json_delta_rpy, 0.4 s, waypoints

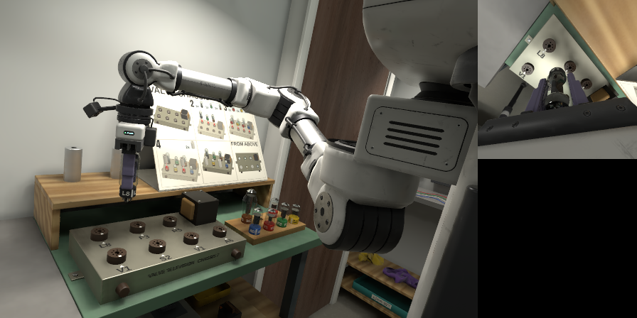R 664 106 179, -1 -1 -100, 74 -67 0, 36. Base. Camera 142 474 385, 56 -80 -20, -79 -59 16

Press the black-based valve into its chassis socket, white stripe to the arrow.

{"arm": {"position": {"x": 27.9, "y": 38.8, "z": -14.9}, "rotation": {"roll": 0.3, "pitch": -0.6, "yaw": -5.9}, "grip": 0.24}, "base": {"forward": -0.3, "left": -0.4, "turn_left": 0.0}}
